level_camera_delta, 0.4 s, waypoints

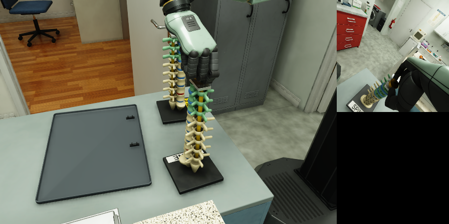R 73 345 595, 0 100 0, 51 0 -86, 12, tips 22 34 128, 23 78 130, 8 52 89, -13 49 79. Base. Camera 686, 0 60 80, 100 0 0

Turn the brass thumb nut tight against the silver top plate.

R499501502500549500488t501513495i502487495m500500493r500500494 B500500500
